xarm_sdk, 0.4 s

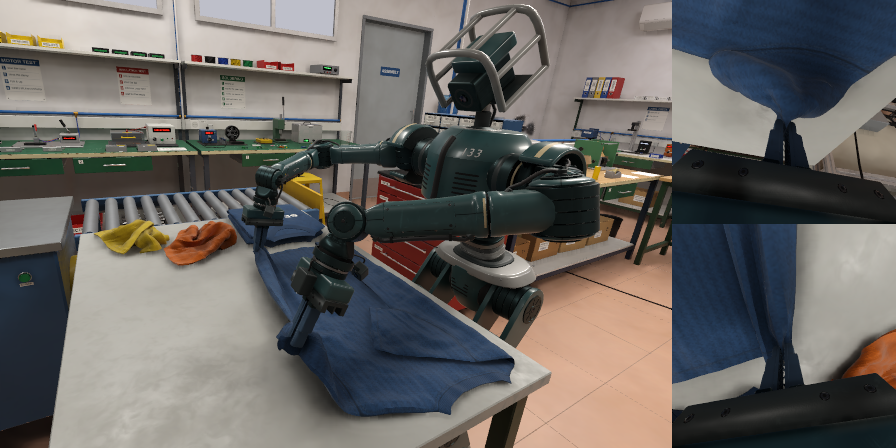R 510 -322 841, 15 -1 -99, 99 1 15, 4. L 618 186 897, 42 0 -91, 0 100 0, 4. Base. Camera 839 649 1274, -49 -81 -33, -86 50 6
right.set_servo_cartesian([509.8, -321.9, 841.5, 171.1, 0.4, 90.3])
right.set_gripper_position(31)
left.set_servo_cartesian([617.7, 186.2, 897.2, 179.8, 24.7, 179.9])
left.set_gripper_position(34)
base.move(0.0, 0.0, 0.0)

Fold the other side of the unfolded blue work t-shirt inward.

right.set_servo_cartesian([499.5, -321.9, 847.7, 167.3, 0.3, 90.3])
right.set_gripper_position(42)
left.set_servo_cartesian([576.9, 186.8, 925.5, 180.0, 27.2, 179.9])
left.set_gripper_position(44)
base.move(0.0, -0.1, 0.0)
